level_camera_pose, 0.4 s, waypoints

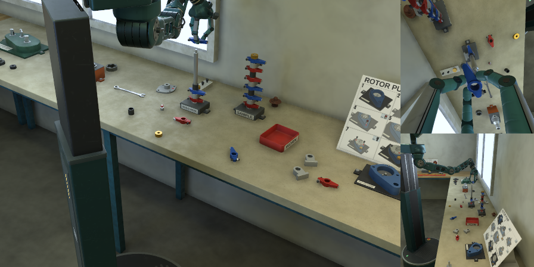R 15 718 1875, 0 100 0, -99 0 -15, 23, tips 0 -10 151, 24 14 152, -19 11 151. Base. Camera 1037, 1 53 85, 100 -2 0
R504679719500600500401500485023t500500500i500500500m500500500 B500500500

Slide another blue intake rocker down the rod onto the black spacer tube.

R504689716499600499401499485008t501504498i487489493m510500496
